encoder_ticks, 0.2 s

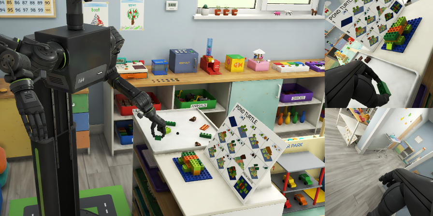R joints 56 139 -60 144 82 -44 46, 276 -442 421, 0 0 -100, 92 -39 0, 81, tips 13 -10 103, 18 89 104, 3 90 105, -11 90 102, -24 88 86. L joints -41 32 -1 124 -4 -54 51, 279 316 64, -3 -1 -100, -93 -37 3, 16, tips 13 -20 104, 12 -59 105, 5 -37 53, -8 -35 48, -18 -35 43. Torso joints 837. Base. Camera 1013 -1094 910, -42 82 -40, 88 47 5
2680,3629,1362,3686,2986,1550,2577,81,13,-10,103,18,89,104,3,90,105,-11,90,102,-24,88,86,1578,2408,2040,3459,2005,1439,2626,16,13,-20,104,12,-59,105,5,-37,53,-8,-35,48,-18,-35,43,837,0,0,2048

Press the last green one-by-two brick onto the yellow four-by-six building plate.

2680,3629,1362,3686,2986,1550,2577,81,13,-10,103,18,89,104,3,90,105,-11,90,102,-24,88,86,1578,2408,2039,3459,2005,1439,2626,0,14,-32,102,14,-49,102,5,-37,53,-8,-35,48,-18,-36,43,837,0,0,2048
